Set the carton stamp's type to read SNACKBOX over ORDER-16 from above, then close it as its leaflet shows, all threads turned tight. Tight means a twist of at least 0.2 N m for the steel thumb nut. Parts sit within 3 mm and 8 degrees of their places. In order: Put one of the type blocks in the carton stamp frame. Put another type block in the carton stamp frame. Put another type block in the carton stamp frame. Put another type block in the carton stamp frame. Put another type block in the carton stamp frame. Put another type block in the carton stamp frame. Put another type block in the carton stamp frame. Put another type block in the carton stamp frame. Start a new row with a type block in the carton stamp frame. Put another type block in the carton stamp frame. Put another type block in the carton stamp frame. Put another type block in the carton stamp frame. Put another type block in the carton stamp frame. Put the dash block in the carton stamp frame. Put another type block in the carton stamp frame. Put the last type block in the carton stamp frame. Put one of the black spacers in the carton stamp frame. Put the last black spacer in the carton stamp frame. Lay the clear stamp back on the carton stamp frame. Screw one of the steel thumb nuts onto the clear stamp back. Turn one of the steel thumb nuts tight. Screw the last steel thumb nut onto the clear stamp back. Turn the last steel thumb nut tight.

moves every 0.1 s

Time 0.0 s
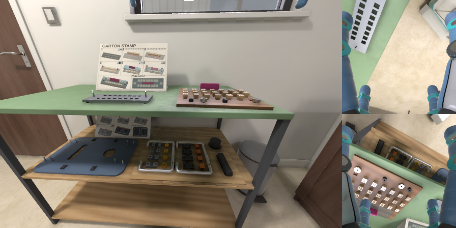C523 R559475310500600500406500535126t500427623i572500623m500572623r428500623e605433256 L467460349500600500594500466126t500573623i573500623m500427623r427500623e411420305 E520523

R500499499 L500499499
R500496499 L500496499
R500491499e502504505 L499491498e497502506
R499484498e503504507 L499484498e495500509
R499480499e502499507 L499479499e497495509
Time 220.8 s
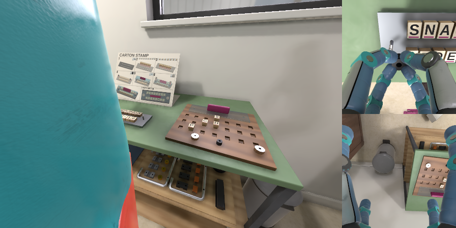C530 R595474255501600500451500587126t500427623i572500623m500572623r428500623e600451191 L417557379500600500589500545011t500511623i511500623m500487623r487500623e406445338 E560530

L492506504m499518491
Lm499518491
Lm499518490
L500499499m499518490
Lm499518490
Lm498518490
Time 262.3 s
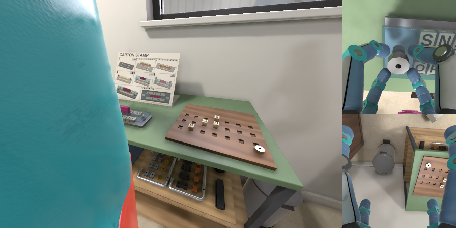C530 R595474255501600500451500587126t500427623i572500623m500572623r428500623e600451191 L416563380500600500586500550035t500524623i524500623m500476623r476500623e413446346 E560530

L499499500499447500500
L500499500500447500500e501500501
L500499499500446501500
L500499499500446500500
L499499499499446500500
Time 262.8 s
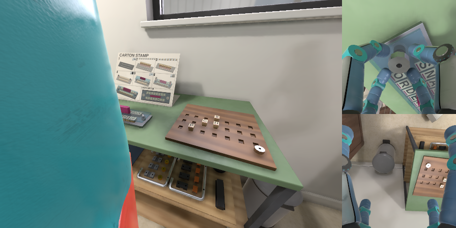C530 R595474255501600500451500587126t500427623i572500623m500572623r428500623e600451191 L416563380500600500496500600036t500525623i524500623m500475623r476500623e414446347 E560530

L500499500499446500500
L499499500499446501500
L499499500500447501500
L500499500500447500500
L500499500500446500500
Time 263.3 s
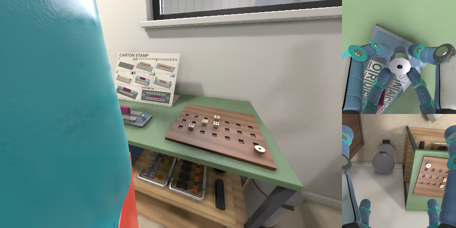C530 R595474255501600500451500587126t500427623i572500623m500572623r428500623e600451191 L416563380500600500414500551036t500525623i524500623m500475623r476500623e417445348 E560530

L500499500499446500500
L500499499499447500500
L499499499500446500500
L499499500500447500500e501500500
L500499500499446500500
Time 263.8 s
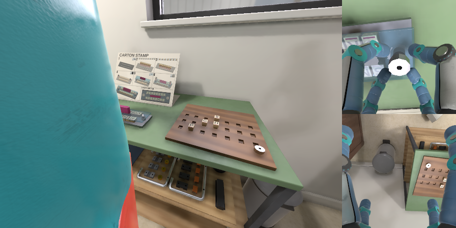C530 R595474255501600500451500587126t500427623i572500623m500572623r428500623e600451191 L415563380500600500410500457036t500525623i524500623m500475623r476500623e419445349 E560530

L500499500499446500500
L499499500499451501500
L500499500500469501500
L500499499500488500500
hold
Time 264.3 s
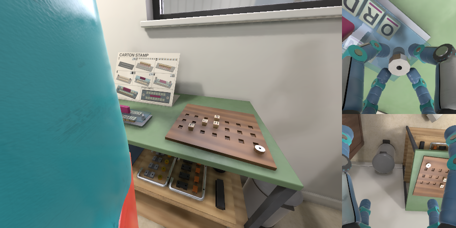C530 R595474255501600500451500587126t500427623i572500623m500572623r428500623e600451191 L416563380500600500458500409036t500525623i524500623m500475623r476500623e420444349 E560530

hold
hold
L499499500
L499499500500501500500t500495500i496500500m500506499r506500499
L499499500500502500500m500506499
L500499500500503500500i496500500m500505500r506500500
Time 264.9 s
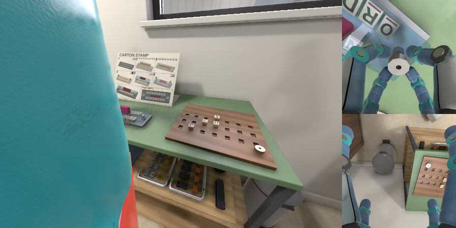C530 R595474255501600500451500587126t500427623i572500623m500572623r428500623e600451191 L415563381500600500456500410028t500521623i521500623m500480623r480500623e420444349 E560530

L500499499500505500500t500495500i496500500m500504500r505500500
L500499499500518500500t500495500i496500500m500504500r499500500
L500499499501537500500i496500500m500501500
L500499500501550499500t500501500i495500500
L499498500500555499500t500501500i495500500
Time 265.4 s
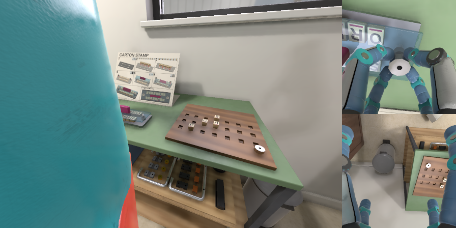C530 R595474255501600500451500587126t500427623i572500623m500572623r428500623e600451191 L416563380501600500414500449024t500518624i517500623m500481624r479500623e419444349 E560530

L499499500500557500500t500498499i499500499m500502499r501500499
L499499500501557500500t500489495i488500494m500514494r513500494
L499499500501556500500t500481490i478500486m500524487r524500487
L500499500501557500500i477500486m500524486r524500487e493502497
L500498500500556500500i479500487m500521488r521500489
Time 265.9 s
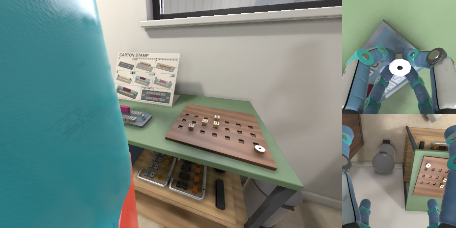C530 R595474255501600500451500587126t500427623i572500623m500572623r428500623e600451191 L415563380500600500413500549020t500516623i515500622m500483623r482500622e417445348 E560530

L500498500500556499500t500484491
L500498500500556499500t500482489i477500485m500523486r523500487
L501498499501556500500t500484491i480500488m500521488r520500489
L501498499501556500500t500482490i477501486m500523486r523501487
L501498499500556499500t500480488i474501483m500526484r526501485
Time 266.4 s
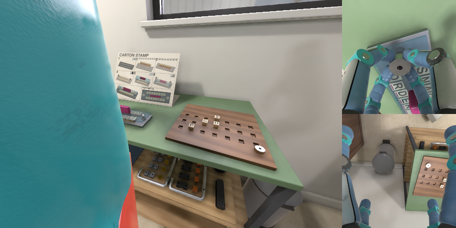C530 R595474255501600500451500587126t500427623i572500623m500572623r428500623e600451191 L415563381500600500497500600020t500516623i515500622m500483622r482500622e415446347 E560530

L501498499500556499500t500478486i472501480m500529481r528501482
L501498499500556499500i472501480r528501482
L501497499501557500500i472501480r528501482e494501496
L501497499501557500500i472501480r528501482
L501497499500557499500
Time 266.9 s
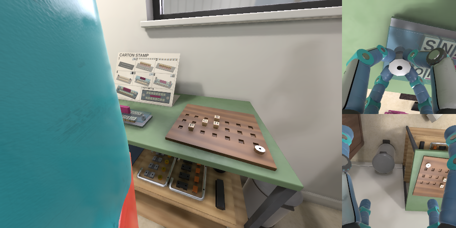C530 R595474255501600500451500587126t500427623i572500623m500572623r428500623e600451191 L416564381500600500584500554019t500516622i515500622m500483622r482500622e413447346 E560530

L500497499500556499500
L500497499501556499500
L500497499501556500500t500484491i479501487m500521488r520501489
L500497499500556500500t500484492i480501488m500520489r520501490e494502496
L499497500500556500500i480501488r520501490
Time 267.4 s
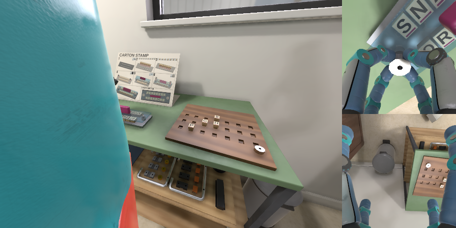C530 R595474255501600500451500587126t500427623i572500623m500572623r428500623e600451190 L416564380500600499589500455020t500516623i515500622m500483623r482500622e411448344 E560530

L499497500501556499500i480501488r520501489
L499497500501556499500i480502488r521502489
L499497500500555500500t500481489i477502485m500523486r523502486
L499497500501556500500t500479487i474502483m500526484r526502484e493504495
L498497499501544500500t500477485i472502480m500528481r528502481
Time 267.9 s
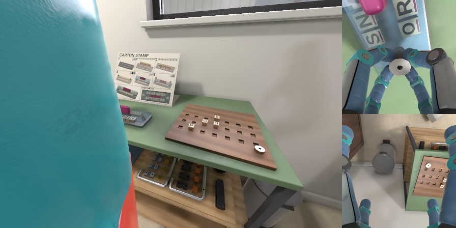C530 R595474255501600500451500587126t500427623i572500623m500572623r428500623e600451190 L416564380500600500509500400019t500516623i515500622m500483622r482500622e408449342 E560530

L499497499500522500500t500478486i472502480r528502482
Li472502480r528502482
Li472502480r528502482
Lt500483491i479502487m500521488r520502489
Lt500484491i480502488m500520489r520502490
Li480502488r520502490
L499496499i479502488r520502490
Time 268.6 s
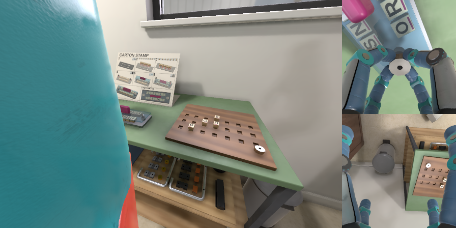C530 R595474255501600500451500587126t500427623i572500623m500572623r428500623e600451190 L416564380500600500498500400020t500516623i515500622m500483623r482500622e407449342 E560530

Li479502488r520502489
L499496499i479502488r520503489
Li479503488r520503489
Li479503487r520503489
Lt500487493i484502491m500516492r515502492
Lt500496498i494501498m500506498r505501498
L499497500500498500500t500501500i501500500m500499500r499500500
L499497500500496500500t500502500i502500500m500498500r498500500
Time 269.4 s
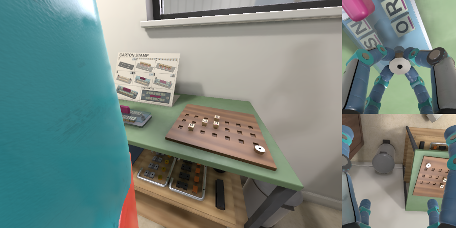C530 R595474255501600500451500587126t500427623i572500623m500572623r428500623e600451191 L415563380500600499500499400023t500518623i517500623m500482623r481500623e407449342 E560530

L499497500500491500500t500503500i503500500m500497500r497500500
L500497499500474500500t500503500i503500500m500496500r496500500
L500498499500457500500t500505500i506500500m500495500r496500500
L500499499500448500500
L500500500500447500500
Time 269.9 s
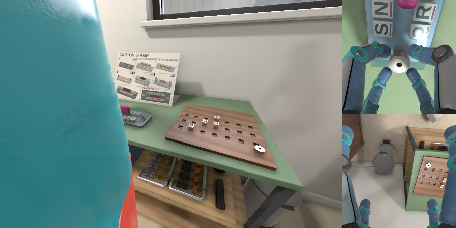C530 R595474255501600500451500587126t500427623i572500623m500572623r428500623e600451191 L415562380500600500561500420033t500524623i523500623m500477623r476500623e408447343 E560530

L500500500499446500500
L500499500499446500500m500499500
L500499499500447500500e502499501
L500499499500446500500
L500499500500446500500
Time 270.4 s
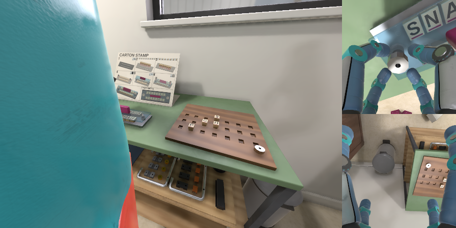C530 R595474255501600500451500587126t500427623i572500623m500572623r428500623e600451191 L415562380501600500600499508035t500524623i524500623m500476623r476500623e411447344 E560530

L499499500499447501500
L500499499499447500500
L500499500500447500500
L499499500500446501500
L499499499500446501500
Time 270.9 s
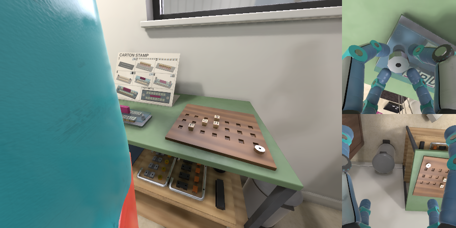C530 R595474255501600500451500587126t500427623i572500623m500572623r428500623e600451191 L415563380500600500549500587035t500524623i524500623m500476623r476500623e414446346 E560530

L500499500500446500500
L500498500500446500500
L499498500499446500500
L499499499499446500500e501500501
L500499499500447500500
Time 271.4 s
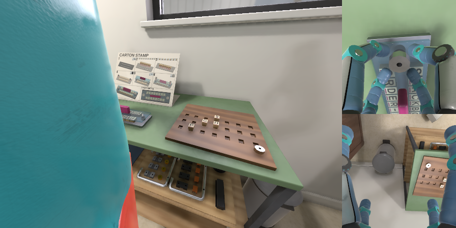C530 R595474255501600500451500587126t500427623i572500623m500572623r428500623e600451191 L415563380500600500454500589035t500524623i524500623m500476623r476500623e415445347 E560530

L500499500500447500500
L499499500499446501500
L500499500499446500500
L500499499500446500500
L499499500500447500500
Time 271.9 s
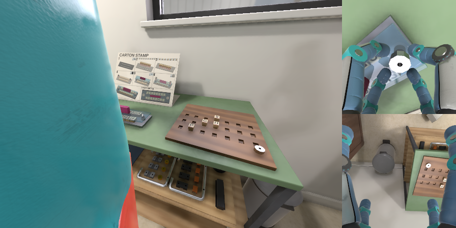C530 R595474255501600500451500587126t500427623i572500623m500572623r428500623e600451191 L415563380500600500400500510035t500524623i524500623m500476623r476500623e417444348 E560530

L499499500499447500500
L500499500499447500500
L500499499499446500500
L500499499500446500500
L499499500500446501500e502500501
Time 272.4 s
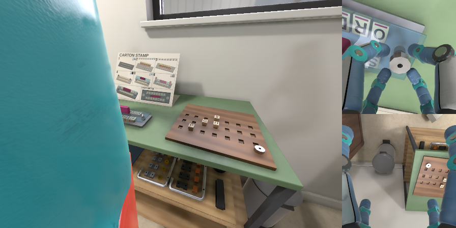C530 R595474255501600500451500587126t500427623i572500623m500572623r428500623e600451191 L415563380500600500437500423035t500524623i524500623m500476623r476500623e420444349 E560530

L499499500499450501500
L500499500499468500500
L499499499500488500500
L500499500
hold
hold
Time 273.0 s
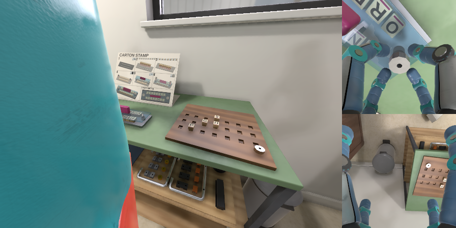C530 R595474255501600500451500587126t500427623i572500623m500572623r428500623e600451191 L415563380500600500470500404035t500524623i524500623m500476623r476500623e421444349 E560530

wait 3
L500500500
hold
L499500500
hold
hold
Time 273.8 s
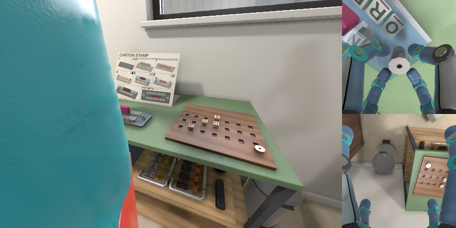C530 R595474255501600500451500587126t500427623i572500623m500572623r428500623e600451191 L415563380500600500470500405035t500524623i524500623m500476623r476500623e420444350 E560530

L500499499500501500500t500494500i495500500m500505500r504500501
L500499499500502500500
L500498500500504500500t500494500i495500500m500505500r504500500
L499498500500509499500t500494500i495500500m500505500r506500500
L499499500500526499500t500499500i495500500m500505500r506500500
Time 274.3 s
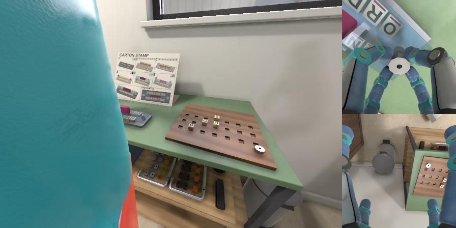C530 R595474255501600500451500587126t500427623i572500623m500572623r428500623e600451191 L415563380500600499459500409024t500518624i518500623m500481624r480500624e420444349 E560530

L500499500501544500500i495500500m500505500r506500500
L500499500501552500500t500498499i498500499m500502499r502500499
L500499500500553500500t500488495i488500494m500512494r514500493
L500499500500554500500t500480490i477500486m500523486r525500485
L500499500501555499500t500478488i473500483m500526484r528500482
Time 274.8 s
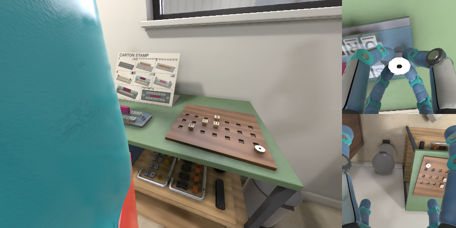C530 R595474255501600500451500587126t500427623i572500623m500572623r428500623e600451191 L415563380500600499402500480019t500517624i516500623m500484623r483500623e419445349 E560530

L500498500501554499500t500481489i476500485m500524486r525500485
L500498500501554500500t500483490i479500487m500521488r522500487
L500498500501553500500t500481489i476500485m500524486r525500485
L501498500500554500500t500479488i473500483m500526483r528500482e493502496
L501498500500554500500t500481489i476501485m500524485r525501484
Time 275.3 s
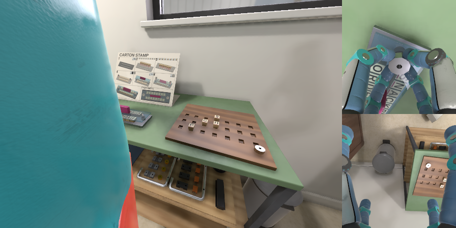C530 R595474255501600500451500587126t500427623i572500623m500572623r428500623e600451191 L415563380500600499430500571019t500516623i516500623m500484623r483500623e416445348 E560530

L501498500501554499500t500479488i473501483m500526483r528501482
L500498499500554499500t500477485i471501479m500529480r530501479
L500498499500554500500r530501479
L500498499500554500500t500477486i471501480
L500497499500553499500t500480488i474501483m500526483r527501482
